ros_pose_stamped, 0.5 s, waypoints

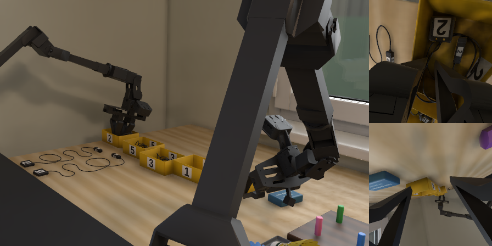R 487 -217 856, 10 76 -65, -99 15 3, 66. L 544 402 820, -29 2 -96, 95 -3 -30, 14. Camera -180 -715 1190, 66 72 -23, 74 -67 3
right_pose: {position: {x: 0.4872, y: -0.2165, z: 0.8560}, orientation: {x: -0.588, y: 0.692, z: 0.283, w: 0.309}}
right_gripper: {position: 0.0660}
left_pose: {position: {x: 0.5437, y: 0.4018, z: 0.8196}, orientation: {x: -0.712, y: -0.686, z: 0.102, w: 0.109}}
left_gripper: {position: 0.0136}

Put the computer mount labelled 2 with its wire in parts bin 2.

right_pose: {position: {x: 0.4872, y: -0.2164, z: 0.8559}, orientation: {x: -0.588, y: 0.692, z: 0.283, w: 0.309}}
left_pose: {position: {x: 0.5392, y: 0.4044, z: 0.8564}, orientation: {x: -0.710, y: -0.686, z: 0.108, w: 0.117}}
left_gripper: {position: 0.0338}
